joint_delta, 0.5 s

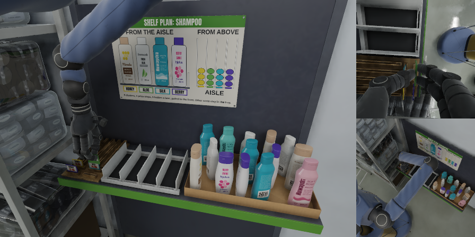R joints 99 8 -124 108 -56 -1 7, 627 72 128, 0 0 -100, -100 1 0, 0, tips 0 -10 176, 15 10 177, -15 10 177. Torso joints 908. Base. Camera 59 -416 605, 87 23 -45, 24 -97 -2

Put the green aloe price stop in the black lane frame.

R501625473554498482418500t500527485i500480490m500478489 B500500500
